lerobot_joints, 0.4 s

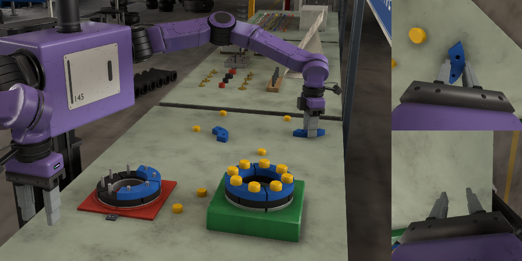R joints 120 94 67 120 51 120 61, 392 -415 114, 0 0 -100, -96 -26 0, 44. L joints 108 57 47 63 88 84 16, 561 518 16, 0 0 -100, 67 -74 0, 30. Torso joints 722. Base. Camera 1086 -916 595, -52 77 -36, 83 56 0
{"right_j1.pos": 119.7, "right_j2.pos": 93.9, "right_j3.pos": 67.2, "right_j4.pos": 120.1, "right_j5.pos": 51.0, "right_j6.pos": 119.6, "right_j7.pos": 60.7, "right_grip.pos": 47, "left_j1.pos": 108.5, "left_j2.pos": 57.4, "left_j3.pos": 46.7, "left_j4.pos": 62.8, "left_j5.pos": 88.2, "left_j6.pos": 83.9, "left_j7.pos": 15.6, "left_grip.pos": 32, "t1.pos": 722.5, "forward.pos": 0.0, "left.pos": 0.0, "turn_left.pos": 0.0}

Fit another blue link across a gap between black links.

{"right_j1.pos": 119.7, "right_j2.pos": 94.0, "right_j3.pos": 67.3, "right_j4.pos": 120.1, "right_j5.pos": 50.9, "right_j6.pos": 119.6, "right_j7.pos": 60.6, "right_grip.pos": 47, "left_j1.pos": 111.8, "left_j2.pos": 58.2, "left_j3.pos": 45.9, "left_j4.pos": 64.8, "left_j5.pos": 86.7, "left_j6.pos": 86.4, "left_j7.pos": 14.7, "left_grip.pos": 0, "t1.pos": 722.5, "forward.pos": 0.0, "left.pos": 0.0, "turn_left.pos": 0.0}
